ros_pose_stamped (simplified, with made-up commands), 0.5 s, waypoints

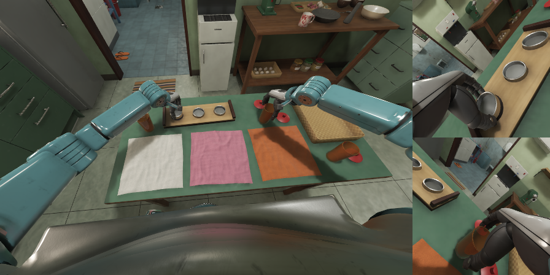R 540 -339 862, 1 0 -100, 100 7 1, 77, tips 16 0 124, 21 92 125, 4 93 126. L 605 95 830, 0 1 -100, -97 25 0, 53, tips 15 -9 124, 21 -77 125, 4 -76 125. Base. Camera 135 -7 1347, 51 -5 -86, -10 -100 0
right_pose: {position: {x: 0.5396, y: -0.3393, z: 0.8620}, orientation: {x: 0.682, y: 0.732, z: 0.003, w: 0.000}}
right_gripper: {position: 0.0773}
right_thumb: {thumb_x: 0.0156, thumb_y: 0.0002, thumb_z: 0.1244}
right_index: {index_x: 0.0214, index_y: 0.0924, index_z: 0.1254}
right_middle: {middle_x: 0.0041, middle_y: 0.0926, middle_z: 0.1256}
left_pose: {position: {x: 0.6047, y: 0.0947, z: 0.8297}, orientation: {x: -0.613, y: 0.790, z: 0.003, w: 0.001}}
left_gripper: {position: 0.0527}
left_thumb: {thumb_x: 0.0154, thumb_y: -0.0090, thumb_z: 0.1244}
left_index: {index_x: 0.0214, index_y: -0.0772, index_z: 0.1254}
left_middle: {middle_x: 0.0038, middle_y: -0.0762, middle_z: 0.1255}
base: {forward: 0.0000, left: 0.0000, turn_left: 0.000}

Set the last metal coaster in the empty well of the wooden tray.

right_gripper: {position: 0.0775}
right_thumb: {thumb_x: 0.0157, thumb_y: 0.0003, thumb_z: 0.1244}
right_index: {index_x: 0.0214, index_y: 0.0926, index_z: 0.1254}
right_middle: {middle_x: 0.0041, middle_y: 0.0928, middle_z: 0.1256}
left_pose: {position: {x: 0.6047, y: 0.0937, z: 0.8241}, orientation: {x: -0.613, y: 0.790, z: 0.003, w: 0.002}}
left_gripper: {position: 0.0378}
left_thumb: {thumb_x: 0.0161, thumb_y: -0.0232, thumb_z: 0.1234}
left_index: {index_x: 0.0210, index_y: -0.0681, index_z: 0.1242}
left_middle: {middle_x: 0.0040, middle_y: -0.0702, middle_z: 0.1243}
base: {forward: 0.0000, left: -0.0002, turn_left: 0.000}
